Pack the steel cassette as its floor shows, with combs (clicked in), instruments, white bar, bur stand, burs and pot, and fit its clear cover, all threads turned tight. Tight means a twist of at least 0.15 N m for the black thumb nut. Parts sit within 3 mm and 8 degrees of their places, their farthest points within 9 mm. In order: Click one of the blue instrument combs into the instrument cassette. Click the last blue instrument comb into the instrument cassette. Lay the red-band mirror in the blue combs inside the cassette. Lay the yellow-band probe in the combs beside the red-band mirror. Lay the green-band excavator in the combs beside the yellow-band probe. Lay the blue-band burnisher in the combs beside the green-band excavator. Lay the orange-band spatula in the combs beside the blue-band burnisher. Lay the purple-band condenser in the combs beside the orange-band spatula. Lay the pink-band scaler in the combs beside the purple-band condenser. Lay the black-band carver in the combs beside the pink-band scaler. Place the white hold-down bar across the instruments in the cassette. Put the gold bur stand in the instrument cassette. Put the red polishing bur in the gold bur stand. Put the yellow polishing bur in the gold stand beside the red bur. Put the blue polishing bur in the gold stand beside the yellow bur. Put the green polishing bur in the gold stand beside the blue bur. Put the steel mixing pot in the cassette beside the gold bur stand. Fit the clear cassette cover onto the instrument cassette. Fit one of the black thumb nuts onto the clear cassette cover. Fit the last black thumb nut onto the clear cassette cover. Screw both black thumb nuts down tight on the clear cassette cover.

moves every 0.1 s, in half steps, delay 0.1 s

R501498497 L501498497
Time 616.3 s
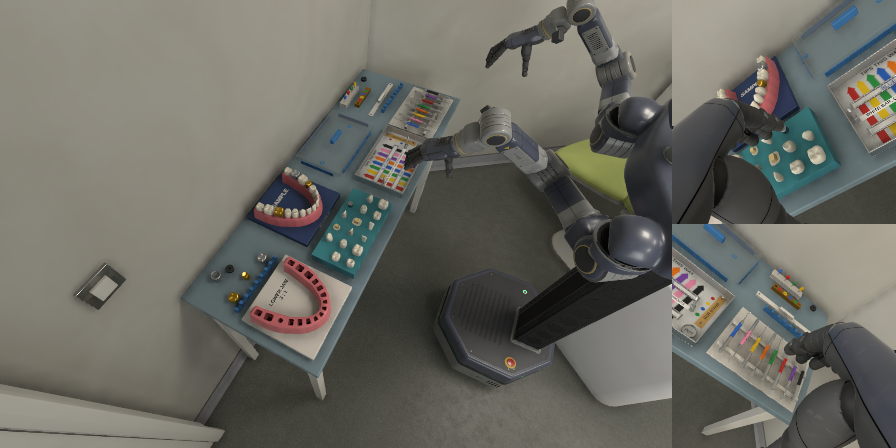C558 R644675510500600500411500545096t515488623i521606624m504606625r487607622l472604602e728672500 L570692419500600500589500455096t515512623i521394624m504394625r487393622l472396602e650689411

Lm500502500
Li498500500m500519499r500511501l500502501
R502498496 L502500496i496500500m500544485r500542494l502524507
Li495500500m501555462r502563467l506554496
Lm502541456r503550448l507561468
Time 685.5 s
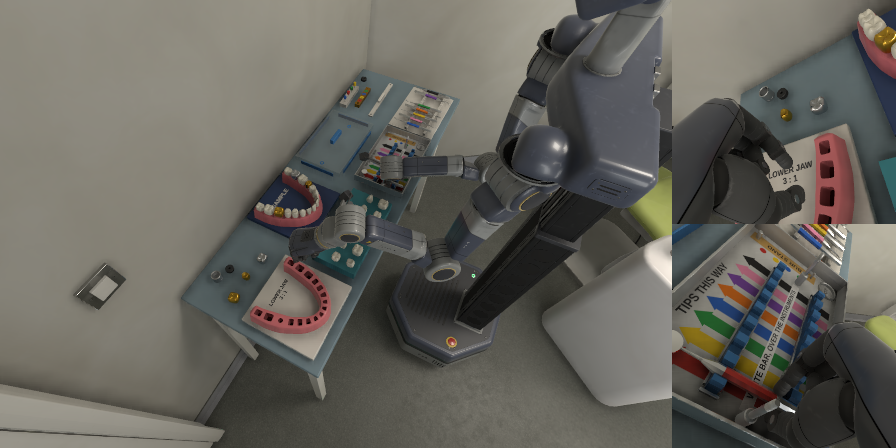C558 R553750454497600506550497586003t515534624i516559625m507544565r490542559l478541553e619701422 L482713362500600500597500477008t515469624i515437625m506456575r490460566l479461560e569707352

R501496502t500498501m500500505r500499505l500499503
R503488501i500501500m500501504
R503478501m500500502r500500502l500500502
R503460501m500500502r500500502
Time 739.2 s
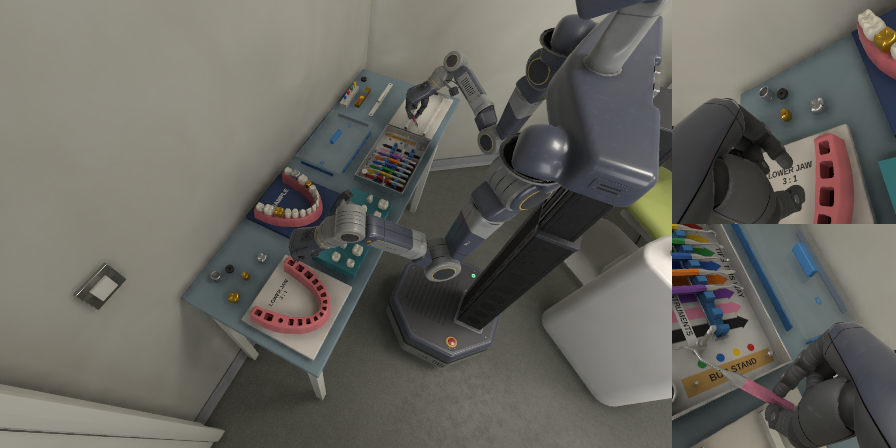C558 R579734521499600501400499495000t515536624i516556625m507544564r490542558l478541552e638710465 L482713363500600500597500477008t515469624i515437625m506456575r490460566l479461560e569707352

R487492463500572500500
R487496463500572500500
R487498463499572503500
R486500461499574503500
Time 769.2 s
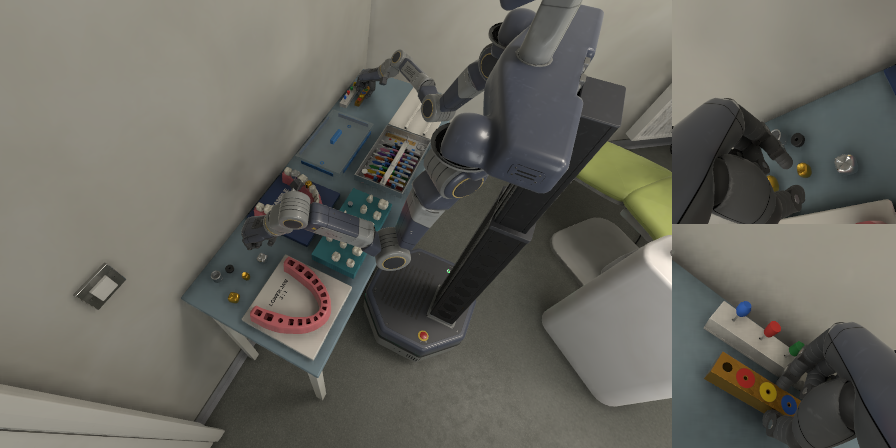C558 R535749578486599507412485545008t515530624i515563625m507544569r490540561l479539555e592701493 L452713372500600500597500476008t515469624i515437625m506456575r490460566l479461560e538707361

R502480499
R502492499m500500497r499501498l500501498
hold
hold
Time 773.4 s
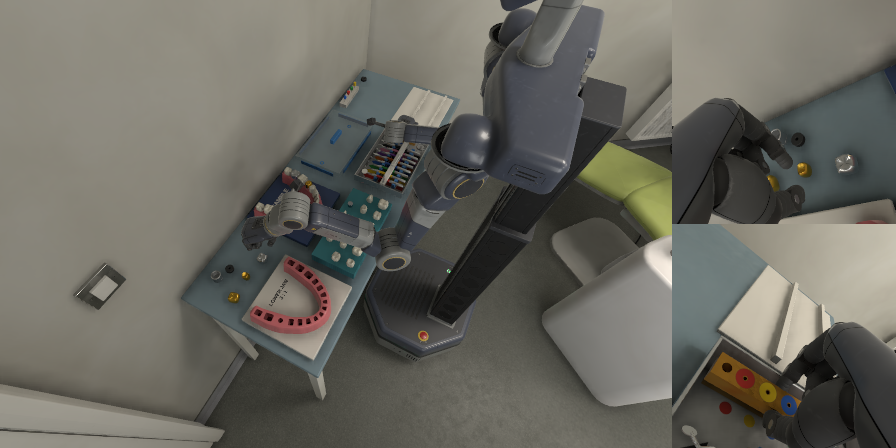C558 R569749512514596526546470583009t515529624i515563625m507544565r490542558l479541552e626710458 L452713372500600500597500476008t515469624i515437625m506456575r490460566l479461560e538707361

Rt500498500
hold
Ri500502500
R502498499
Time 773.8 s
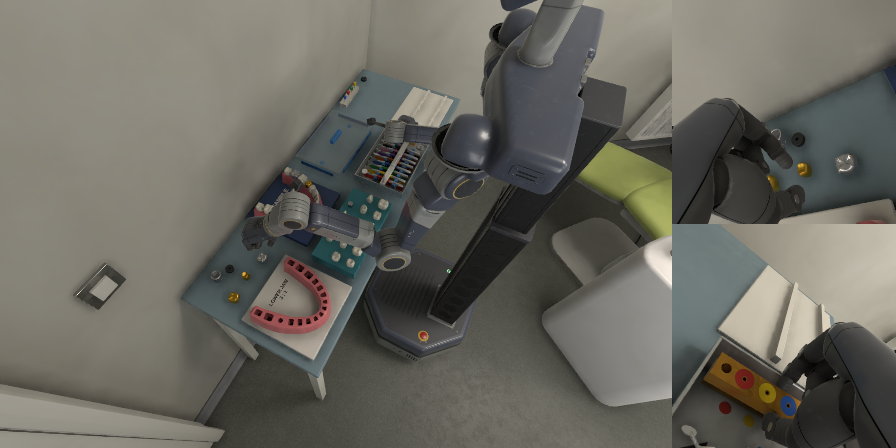C558 R569749512514596526546470583011t515527624i516563624m507544565r490542558l479541552e626710458 L452713372500600500597500476008t515469624i515437625m506456575r490460566l479461560e538707361

R502496499i499503501
R502496499i499503501
R502496499i499503501
R502496499i500503500
Ri500503500
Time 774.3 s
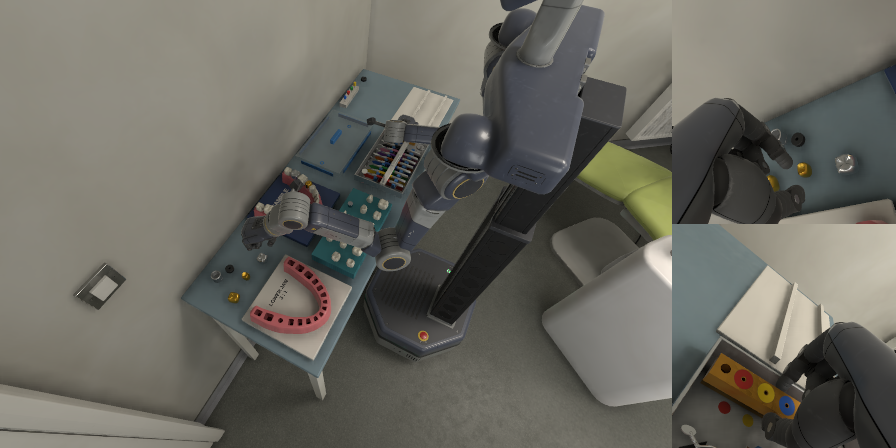C558 R569749512514596526547470583012t515527624i515565625m507544565r490542558l479541552e626710458 L452713372500600500597500476008t515469624i515437625m506456575r490460566l479461560e538707361

hold
hold
R503490501
R501478502i500501500
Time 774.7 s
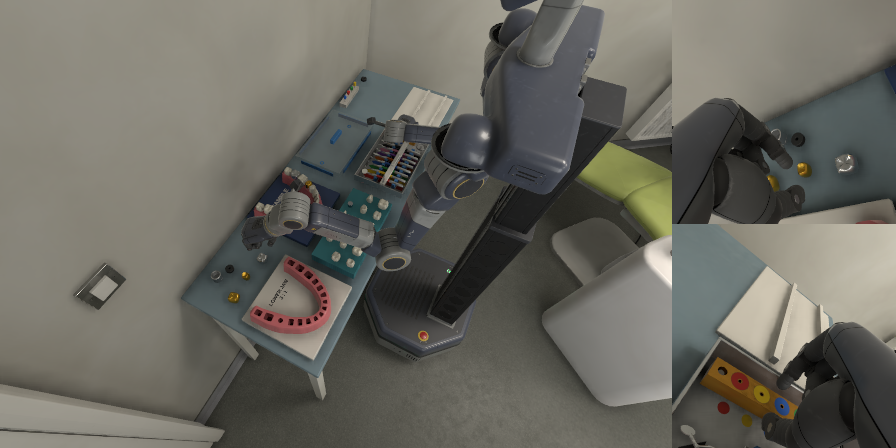C558 R569748512514596526546470583013t515527624i515567625m507544565r490542558l479541552e626710458 L452713372500600500597500476008t515469624i515437625m506456575r490460566l479461560e538707361

R493466512498496501500i500499500m500500503r500500502l500499502
R484458526496492501500t500502500i500497500m499500509r500498509l500498507
R470456545492486498500t501505499i501496499r500498508
R455460562492480498500t502518495i502483495m500500503r500499503l500500503
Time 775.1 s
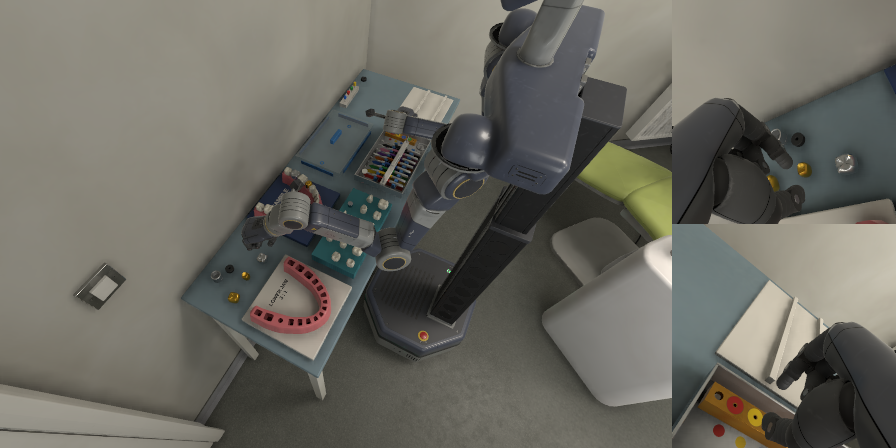C558 R566740516512596524543473586011t515528624i515566625m506543571r490541563l479539557e624711458 L452713372500600500597500476008t515469624i515437625m506456575r490460566l479461560e538707361

R445466576490474500500t500504499i500496499m500500502r500500501l500500501
R439472582487472499500t501512496i502488496m500500499r500500499l500501499
R439476585488472501500t499496502i499504502m500500501r500500501l501500501
R437480586488470501500t499491503i498508503m500500501r500500501
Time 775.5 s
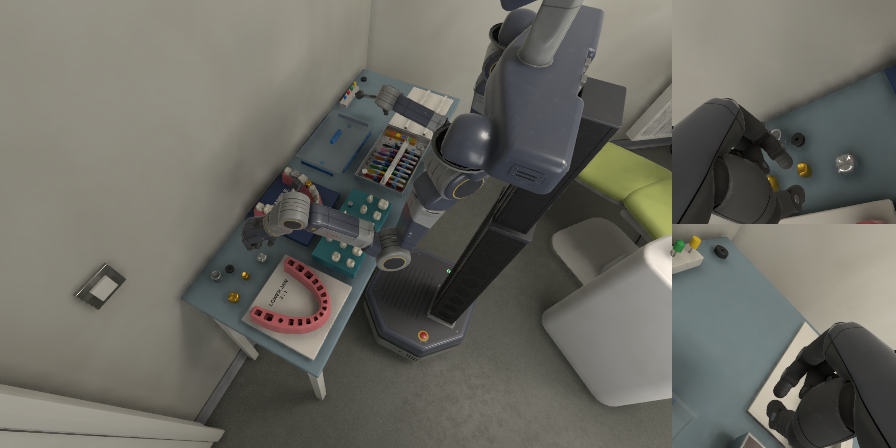C558 R553733532510598518525480595000t516540621i517554622m506544573r490540565l478539558e611711461 L452713372500600500597500476008t515469624i515437625m506456575r490460566l479461560e538707361

R438484587488470501500
R438488587489470502500l500500501
R437494586489470505500i500502500
R436500587489470505500
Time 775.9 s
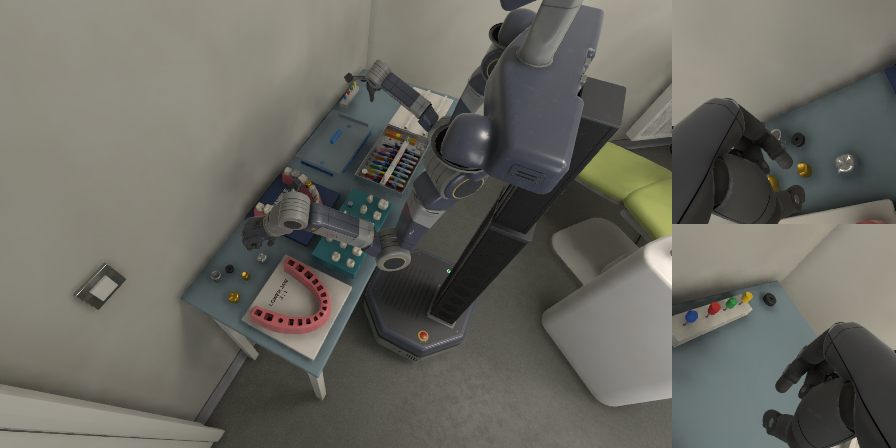C558 R539730551506599510503489599009t515530624i515564625m506544574r490540566l479539560e595708471 L452713372500600500597500476008t515469624i515437625m506456575r490460566l479461560e538707361

R436506587489468505500
R438510583491470504500
R447516572492474506500
R457520558493480504500
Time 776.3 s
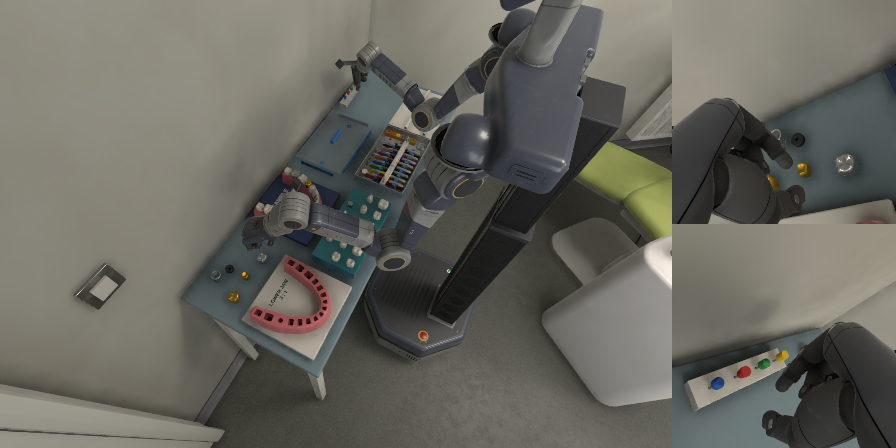C558 R525732570502600503481498598009t515529625i515564625m506544574r490540566l479539560e582700484 L452713372500600500597500476008t515469624i515437625m506456575r490460566l479461560e538707361

R474520537496486505500
R487514516
R495510503
R500504500500500500500
